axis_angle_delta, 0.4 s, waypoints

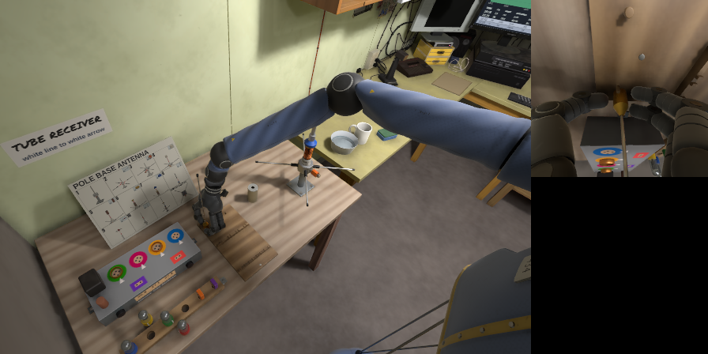R 923 -22 837, -1 35 -94, -98 17 7, 32, tips 0 -28 159, 15 26 160, -15 26 160. Base. Camera 420 382 1837, 35 -57 -74, -82 -57 6

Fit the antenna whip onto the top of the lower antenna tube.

position: 0.0 0.1 -0.3; rotation: -0.09 0.25 -0.96 0.7; gripper: 2.7; thumb: 0.0 0.4 0.0; index: 0.0 -0.3 0.0; middle: 0.0 -0.4 0.1
base: 0.0 0.0 0.0
